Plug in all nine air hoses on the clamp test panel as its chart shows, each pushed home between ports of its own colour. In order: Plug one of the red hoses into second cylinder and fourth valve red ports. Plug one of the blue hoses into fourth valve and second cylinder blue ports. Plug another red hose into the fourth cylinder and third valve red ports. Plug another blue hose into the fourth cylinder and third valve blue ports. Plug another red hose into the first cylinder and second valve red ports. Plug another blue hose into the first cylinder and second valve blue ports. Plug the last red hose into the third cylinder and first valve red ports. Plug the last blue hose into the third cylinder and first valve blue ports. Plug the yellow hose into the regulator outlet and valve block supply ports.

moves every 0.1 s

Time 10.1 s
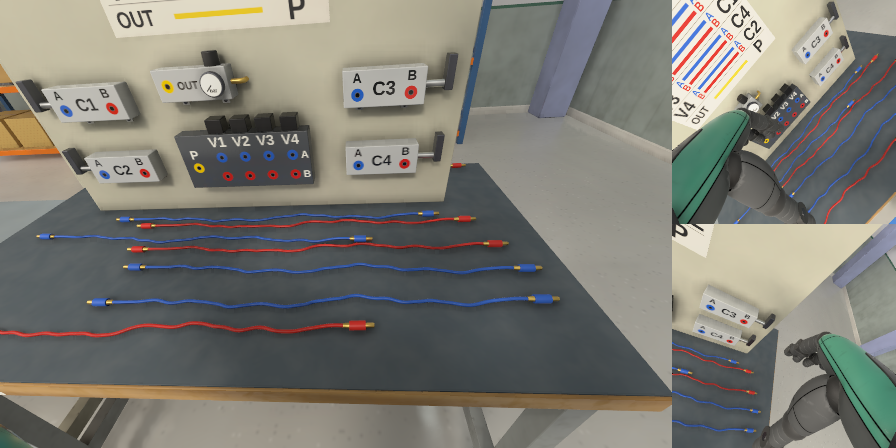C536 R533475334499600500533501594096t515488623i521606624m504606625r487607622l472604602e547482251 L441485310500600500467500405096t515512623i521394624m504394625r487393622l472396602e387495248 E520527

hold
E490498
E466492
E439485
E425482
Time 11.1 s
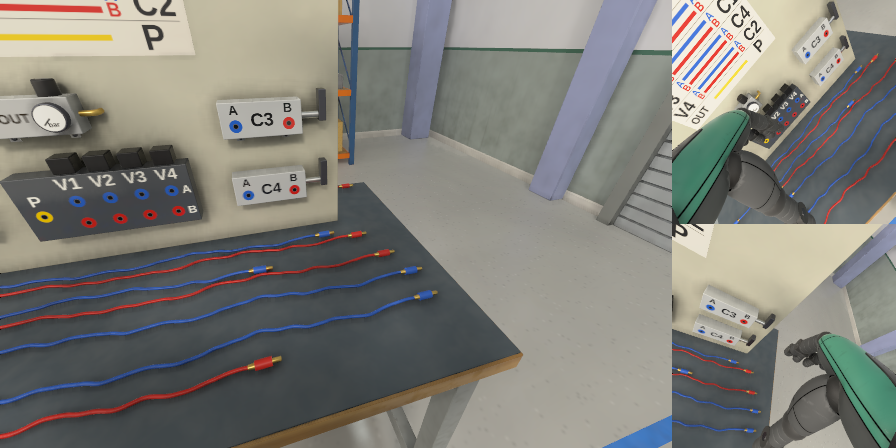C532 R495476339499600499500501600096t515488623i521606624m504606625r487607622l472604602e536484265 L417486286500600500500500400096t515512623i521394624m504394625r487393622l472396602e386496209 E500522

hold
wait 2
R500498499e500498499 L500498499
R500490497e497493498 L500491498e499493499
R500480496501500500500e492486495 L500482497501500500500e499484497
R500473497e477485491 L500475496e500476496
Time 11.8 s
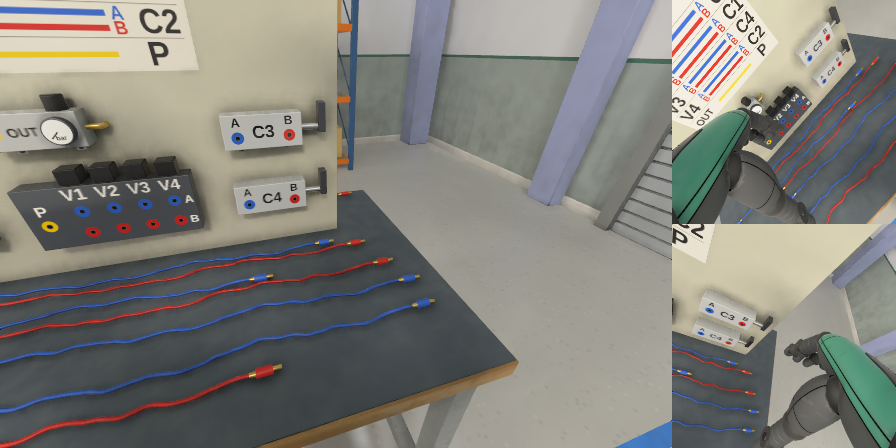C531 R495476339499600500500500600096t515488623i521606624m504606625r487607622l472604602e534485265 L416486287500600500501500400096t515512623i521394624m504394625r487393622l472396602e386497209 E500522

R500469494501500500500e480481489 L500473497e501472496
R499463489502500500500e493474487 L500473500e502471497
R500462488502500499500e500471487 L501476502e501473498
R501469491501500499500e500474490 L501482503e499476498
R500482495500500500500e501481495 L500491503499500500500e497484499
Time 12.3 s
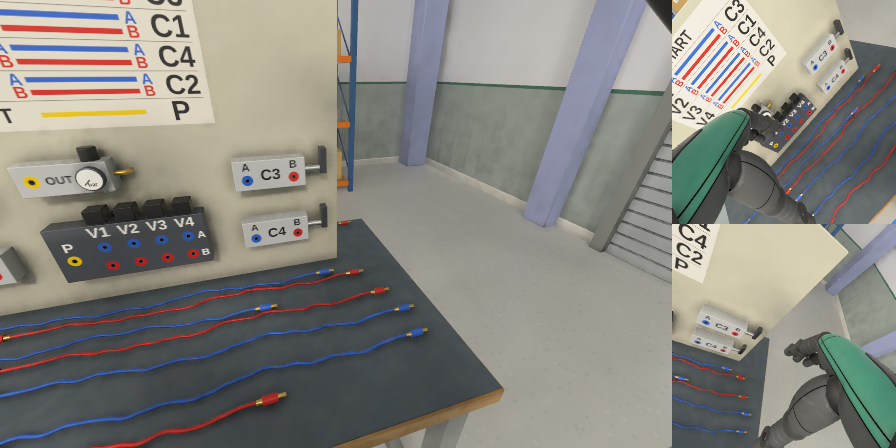C527 R496474341499600504500496600096t515488623i521606624m504606625r487607622l472604602e529488266 L416489294500600500500500400096t515512623i521394624m504394625r487393622l472396602e386499215 E500522

L500499503
hold
hold
L500498500
hold
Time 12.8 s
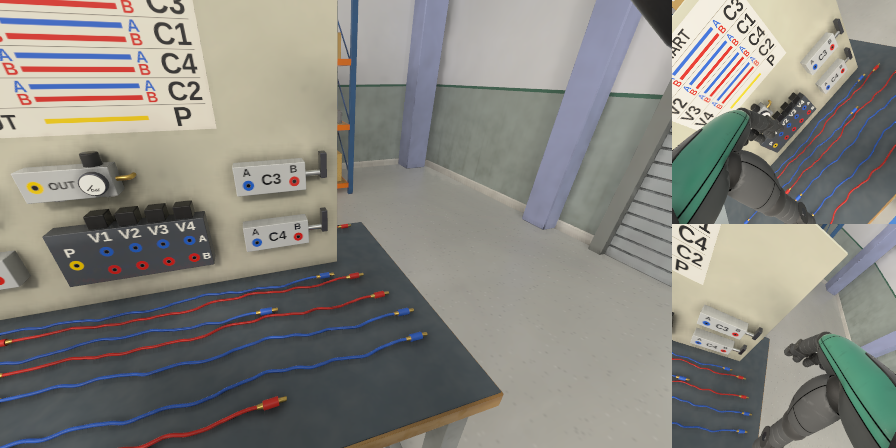C527 R495474342499600503500497600096t515488623i521606624m504606625r487607622l472604602e529487266 L417490295500600499500499400096t515512623i521394624m504394625r487393622l472396602e386498215 E500522

hold
hold
hold
hold
hold
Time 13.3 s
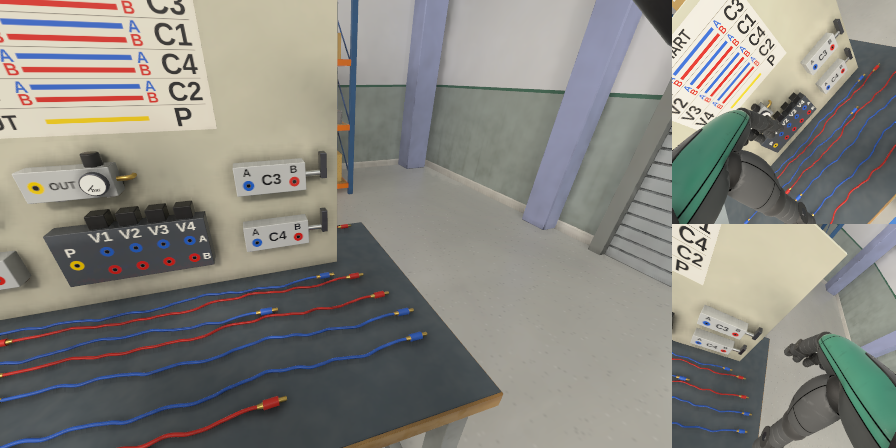C527 R495474341499600503500497600096t515488623i521606624m504606625r487607622l472604602e529487266 L417490295500600500500500400096t515512623i521394624m504394625r487393622l472396602e386498215 E500522

hold
hold
B499502502
L500499500 B497507506
B495514511
B492521517
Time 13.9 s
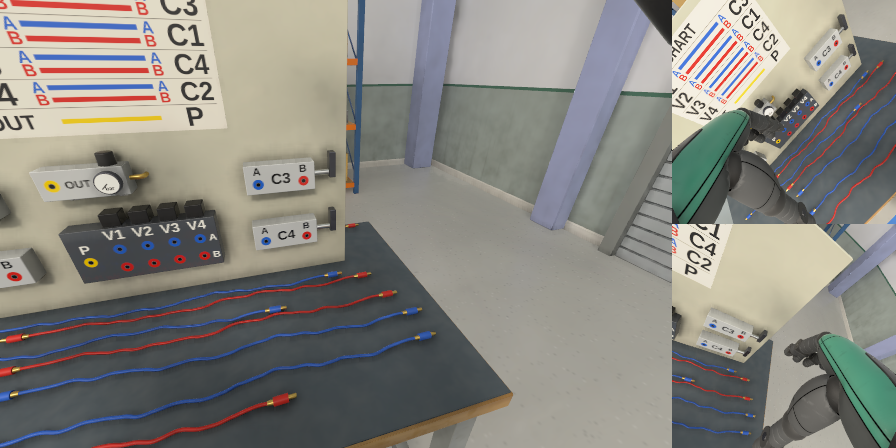C527 R496474341499600503500497600096t515488623i521606624m504606625r487607622l472604602e530487266 L417490295499600499500499400096t515512623i521394624m504394625r487393622l472396602e386498216 E500522

B489527523
B487532528
B485536531
B484539533
B483541535
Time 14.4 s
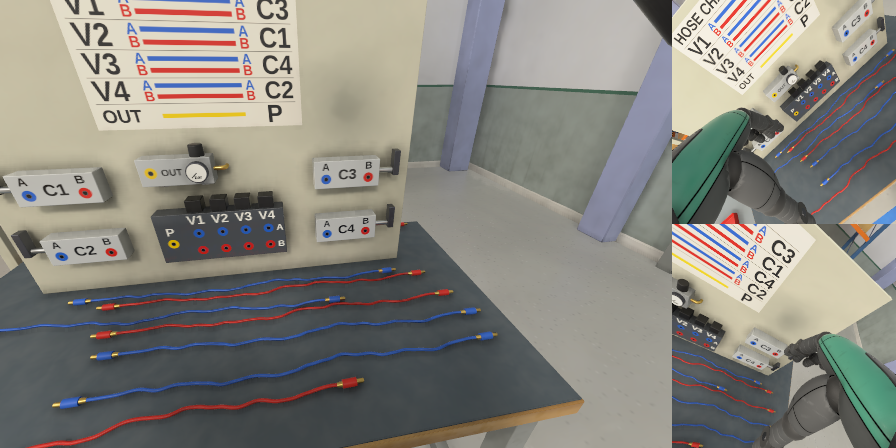C527 R495474341499600503500497600096t515488623i521606624m504606625r487607622l472604602e532487267 L416490295500600500500500400096t515512623i521394624m504394625r487393622l472396602e388498218 E500522

B483541536
B483540535
B484538533
B485535530
B488531526
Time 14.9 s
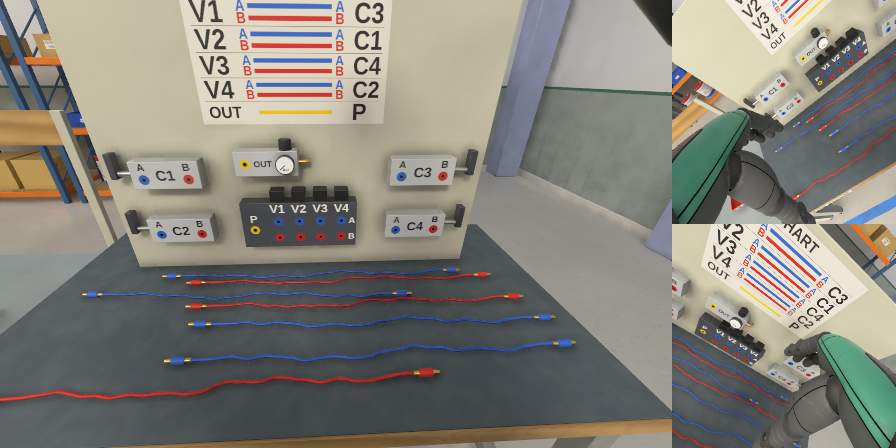C527 R495474341499600504500496600096t515488623i521606624m504606625r487607622l472604602e530487266 L416490295500600500500500400096t515512623i521394624m504394625r487393622l472396602e387498216 E500522

B490526522
B492519517
B495512510
B498505504
hold
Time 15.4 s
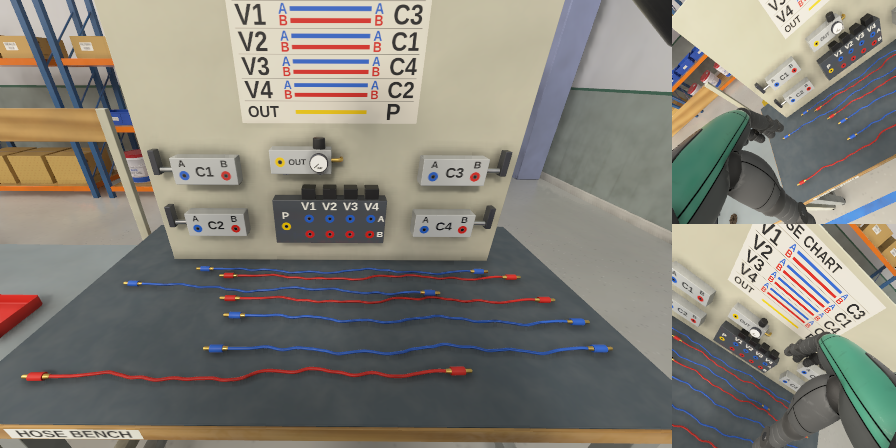C527 R495474341499600504500496600096t515488623i521606624m504606625r487607622l472604602e530487267 L416490295500600500500500400096t515512623i521394624m504394625r487393622l472396602e387498216 E500522

hold
hold
hold
hold
Lm500501500
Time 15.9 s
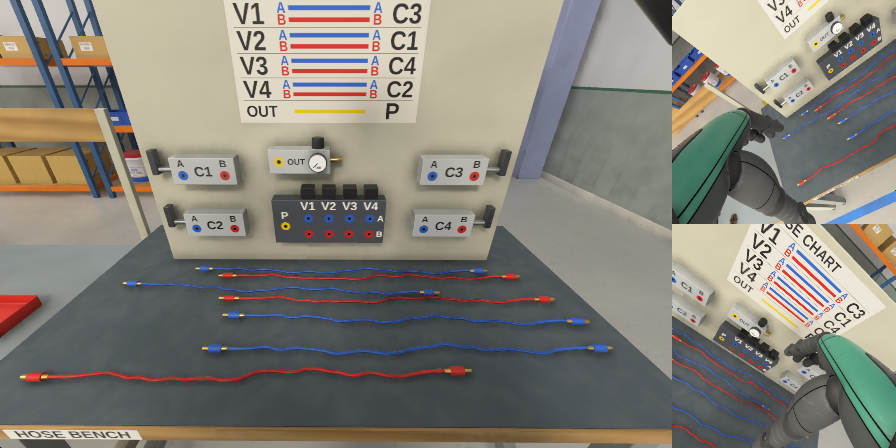C527 R495474341499600504500496600096t515488623i521606624m504606625r487607622l472604602e530487266 L416490295500600500500500400096t515512623i521394624m504394625r487393622l472396602e386498216 E500522

Li498500500m500515500r500508501l500501501
Li496500500m500547485r500538496l502520507
Li495500500m501555465r502563471l505552498
Lm502542453r502554450l507563471
Li498500500m502518464r502527451l505542452
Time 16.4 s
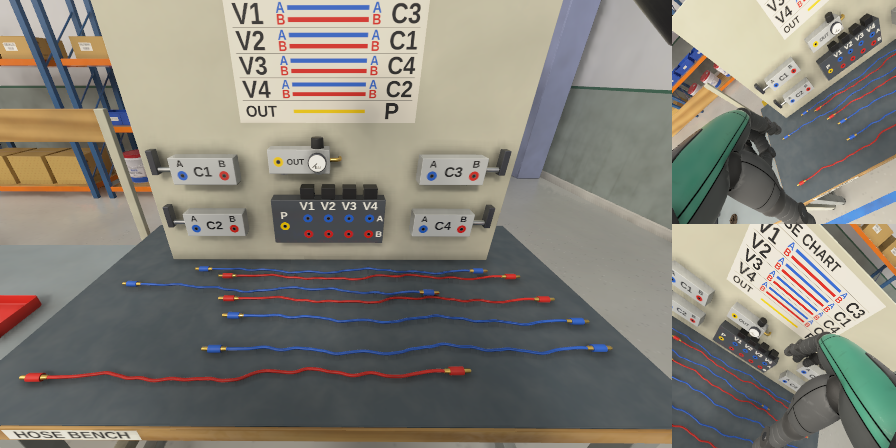C527 R495474341499600503500497600096t515488623i521606624m504606625r487607622l472604602e529487266 L416490295500600500500500400074t515512623i516395624m505451592r489455595l477448600e386498216 E500522

Lr501505473
Ll500500485
Lr501500498l501500498
Rm500499500 Lm500500499r500500498l501500498
Ri498500500m500485500r500492501l500499501 Ll500499497
Ri496500500m500453485r500462496l502480507
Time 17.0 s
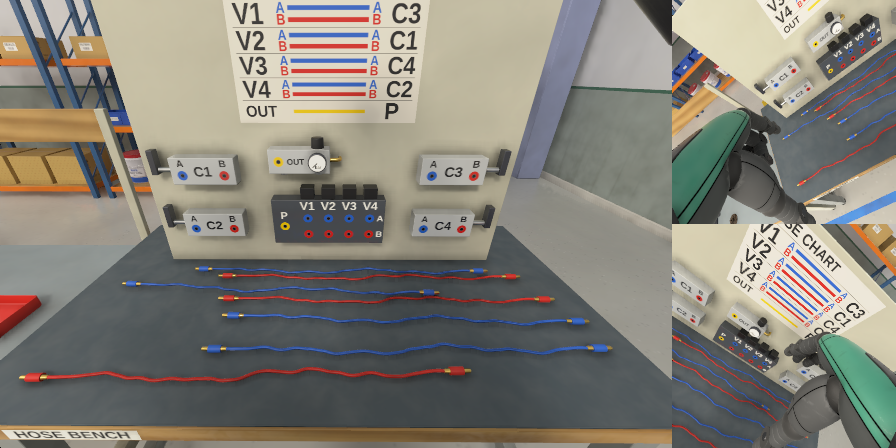C527 R495474341499600504500496600096t515488623i521606624m504603625r487605622l472604602e529487266 L416490295500600500500500400072t515512623i516394624m506456574r490460566l479461561e386498216 E500522

Ri495500500m501445465r502437471l505448498
Rm502458453r502446450l507437471
Ri498500500m502482464r502473451l505458452
Rr501495472l502487461
Rl500500482
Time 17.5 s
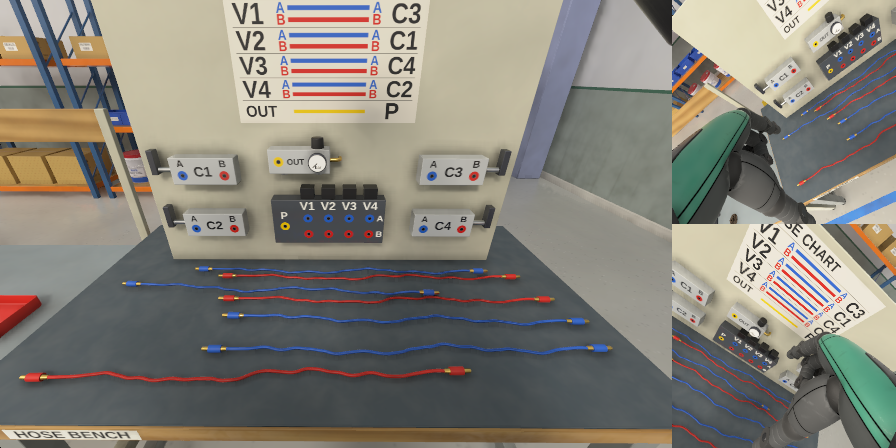C527 R495474341499600504500496600072t515488623i516604624m506544577r489540572l479537570e529487266 L416490295500600500500500400072t515512623i516394624m506456574r490460566l478461560e386498216 E500522

hold
R500500500m500500499r500500499l501500498
R498501502500500502500
R495504506499499505500
R491507510498499509500e508502507
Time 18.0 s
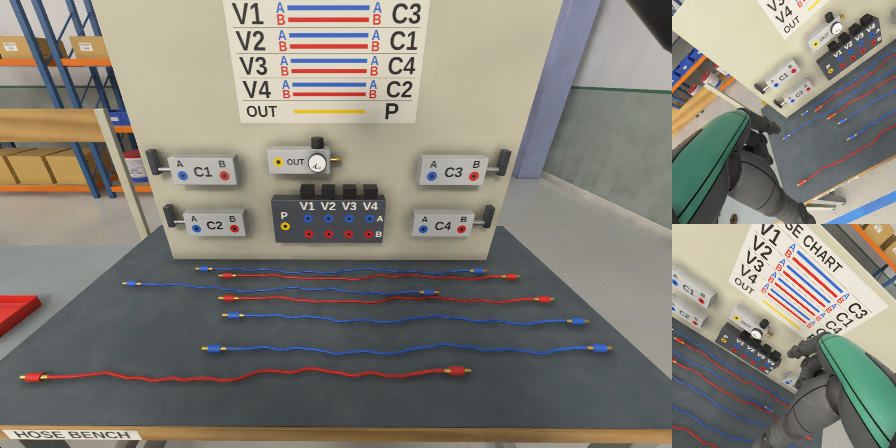C527 R494475342496600503499497600072t515488623i516605624m506544574r490540566l479539560e529487267 L416490295500600500500500400072t515512623i516394624m506456574r490460566l478461560e386498216 E500522

R487509513497499513500e513503509
R483510516497499518500e516504512
R479512517495499522500e518507514
R476511517492499527500e521509515
R474509516490500532500e524509519
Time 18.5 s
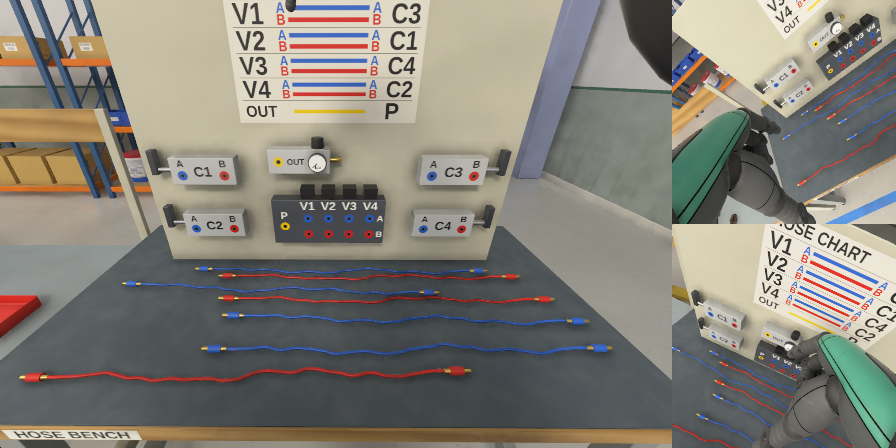C527 R485480349467594496498504600072t515488623i515605624m506544574r490540566l479539560e537490274 L416490295500600500500500400072t515512623i516394624m506456574r490460566l478461560e386498216 E500522

R474506514486502536500e528513520
R476501511482503540500
R480493510478504543500
R488486509472505546500
R498479509467505549500e538527519
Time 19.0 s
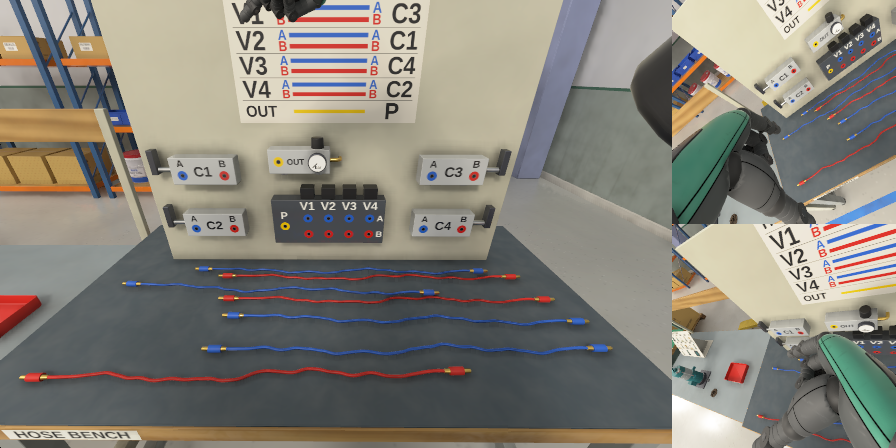C527 R469477355411537474489537592072t515488623i515605624m506544574r490540566l479539560e553499284 L416490295500600500500500400072t515512623i516394624m506456574r490460566l478461560e386498216 E500522

R511474510461505551500e543530516
R526472513456504552500e544534513
R541473517451503552500
R555476521448500552500
R567483523445498553500
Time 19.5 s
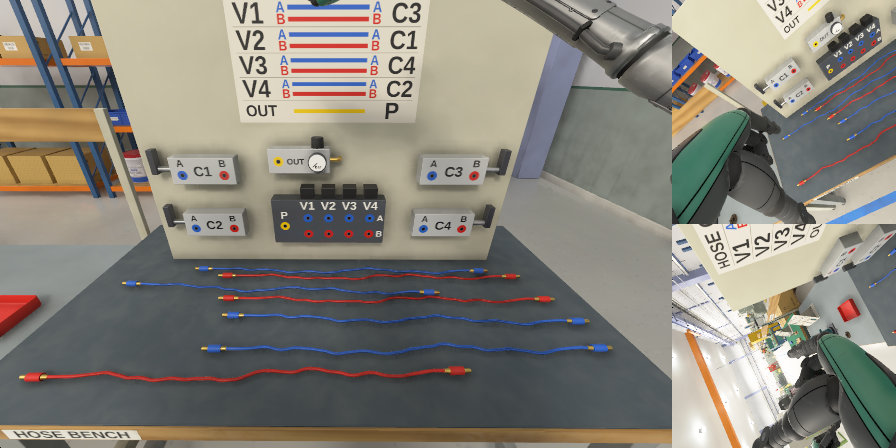C527 R482461362418444490448567553072t515488623i515606624m506544574r490540566l479539560e575517290 L416490295500600500500500400072t515512623i516394624m506456574r490460566l478461560e386498215 E500522

R576495525443495553500
R582507525443492552500
R585520524444491553500
R585532524446494552500
R581542525451500548500
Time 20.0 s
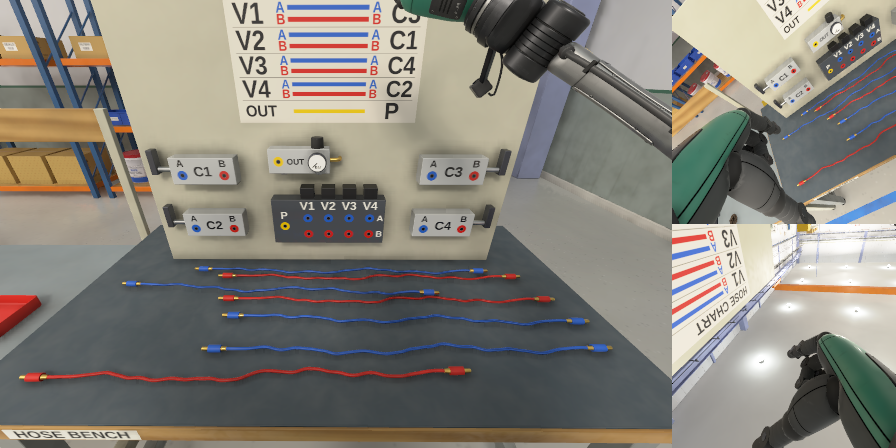C527 R530465379493432573400502493072t515488623i515606624m506544574r490540566l479539560e598536284 L416490295500600500500500400072t515512623i516394624m506456574r490460566l478461560e386498216 E500522

R577547526458508541500
R573550525464515533500
R571553520468520526500
R568556513470522522500e515505484
R565558504471523520500
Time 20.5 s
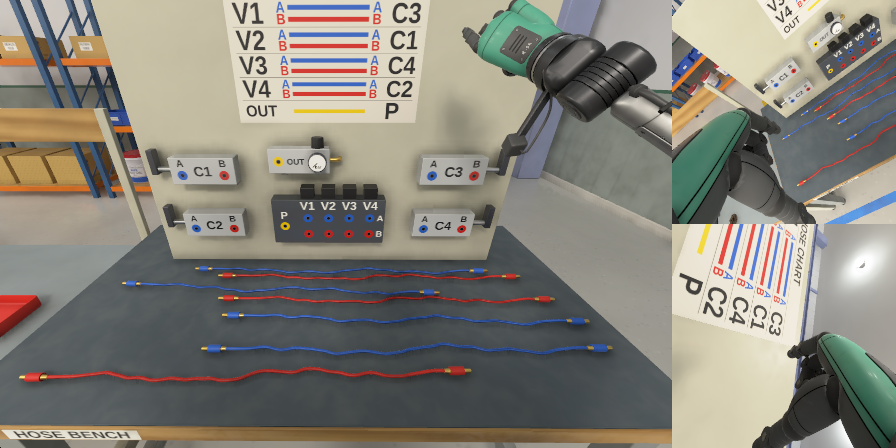C527 R567491391536492593416454529072t515488623i515606624m506544574r490540566l479539560e609544274 L416490295500600500500500400072t515512623i516394624m506456574r490460566l478461560e386498215 E500522

R561558496472523519500
R555557488474522517500
R549555481475521515500
R543551476476521514500
R538547473478520512500
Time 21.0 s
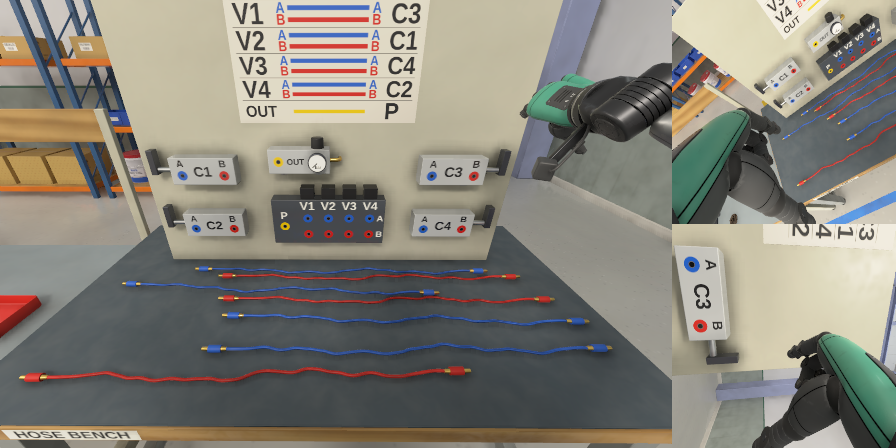C527 R599526384562551559456460580072t515488623i515606624m506544574r490540566l479539560e614546267 L416490295500600500500500400072t515512623i516394624m506456574r490460566l478461560e386498216 E500522

R533542470480518510500
R527537469481517509500
R522531470483515508500
R519526471485514507500
R515521474487512505500
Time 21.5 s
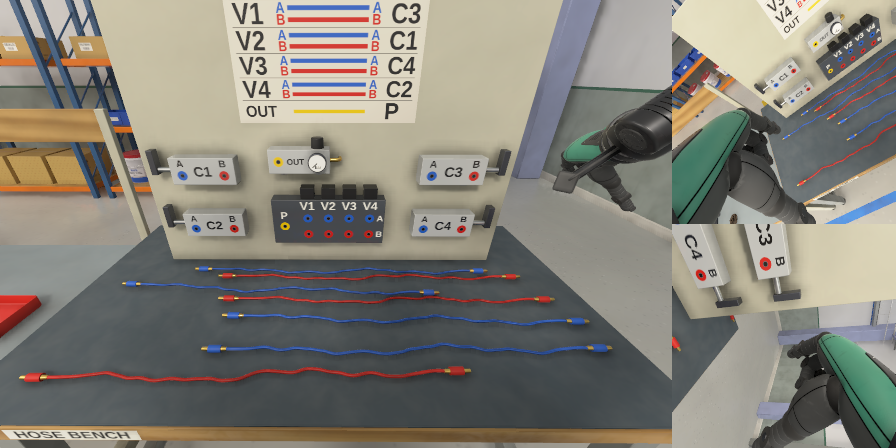C527 R613546366564574521487484598072t515488623i515606624m506544574r490540566l479539560e617546262 L416490295500600500500500400072t515512623i516394624m506456574r490460566l478461560e386498216 E500522

R512517478489510504500
R508513482492508503500
R506508486494506502500
R503505491496503502500
hold
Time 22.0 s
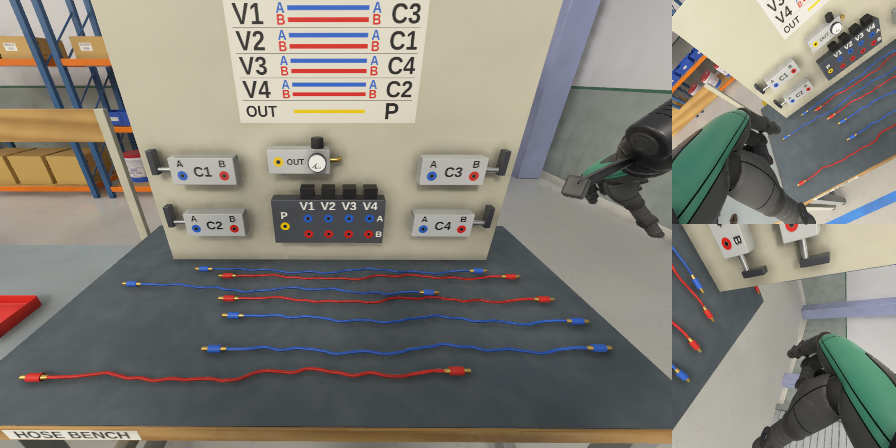C527 R618552357561579502500497600072t515488623i515606624m506544574r490540566l479539560e619546260 L416490295500600500500500400072t515512623i516394624m506456574r490460566l478461560e386498216 E500522

R501500499499501500500
hold
hold
hold
L499500500
L495501501501499499500
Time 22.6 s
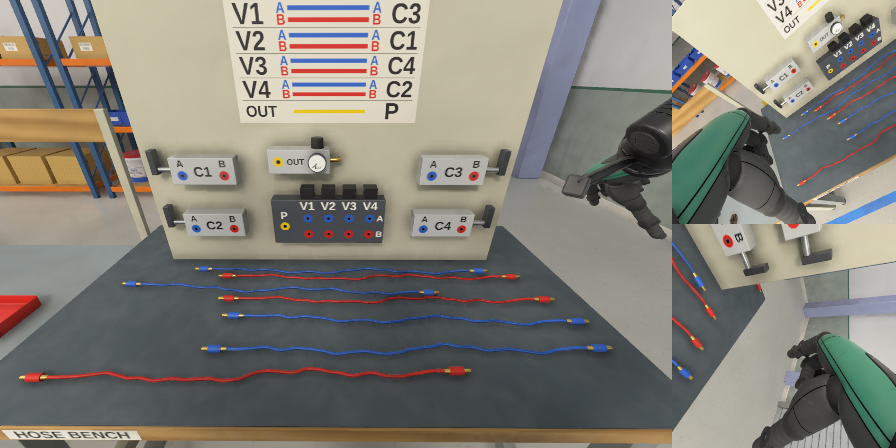C527 R618552357561579501501498600072t515488623i515606624m506544574r490540566l479539560e618546261 L416490295500600500500500400072t515512623i516394624m506456574r490460566l478461560e386498216 E500522

L488503504501498497500
R499500500 L480505507502498496500
L472508510503497495500
L466513513503496493500
L461518516503495492500
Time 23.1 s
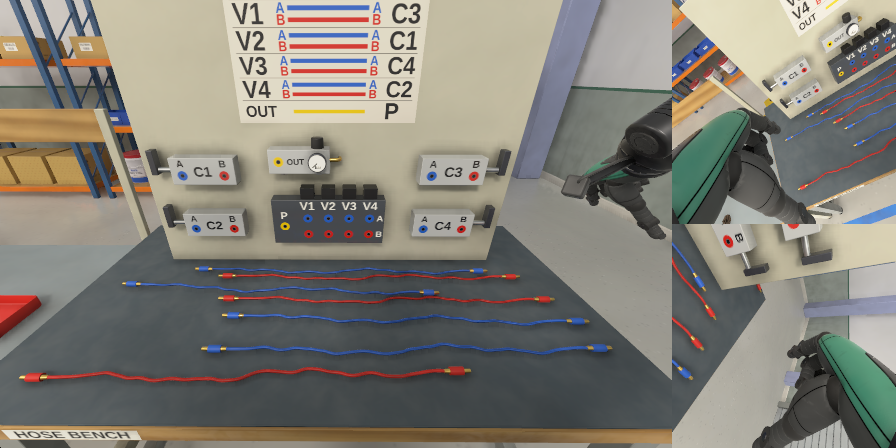C527 R618552357561579501501498600072t515488623i515606624m506544574r490540566l479539560e618546261 L405494299508600504505503400072t515512623i516394624m506456574r490460566l478461560e380506217 E500522

L457525520503495491500e484531507
L455532524503495491500e485535509
L457540528502495491500
L461549533501495491500
L467557538500496491500
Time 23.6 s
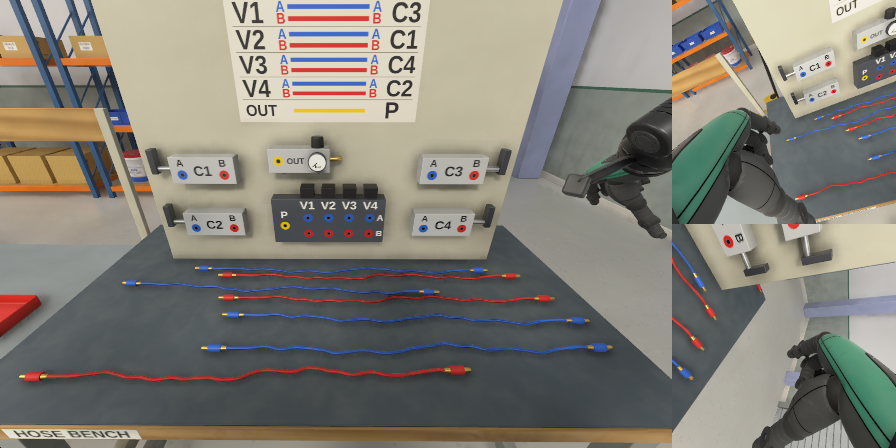C527 R618552357561579501501498600072t515488623i515606624m506544574r490540566l479539560e618546261 L385509311523597509514506401072t515512623i516394624m506456574r490460566l478461560e373526224 E500522

L473565542499497493500
L478574546496496496500e499547531
L483582550494494501500e505547538
L491586553492495506500e512547543
L501588553490496510500e518543544
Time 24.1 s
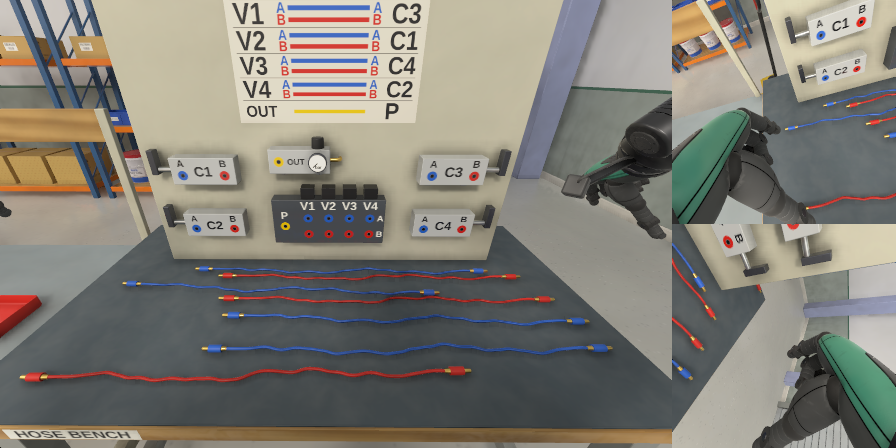C527 R618552357561579501501498600072t515488623i515606624m506544574r490540566l479539560e619546261 L373552337529596504523497403072t515512623i515394624m506456574r490460566l478461560e374551242 E500522

L514583552490498514500e523536545
L527574550490501518500e528530545
L537563547492504520500e532525544
L544550545494506522500e535520542
L548536542497507523500e537515539
